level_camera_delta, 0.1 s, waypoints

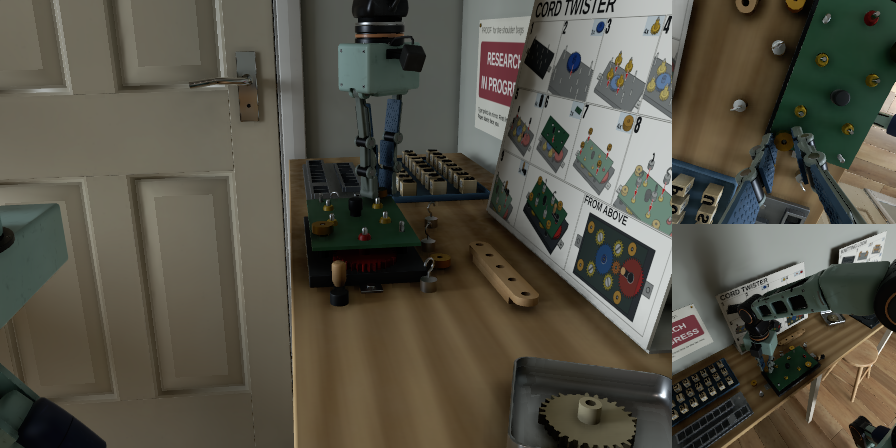R 54 194 808, -1 100 1, -76 0 -65, 22. Base. Camera 261, -1 30 95, 100 2 0

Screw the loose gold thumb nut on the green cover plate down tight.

R501500501500605500491 B500500500
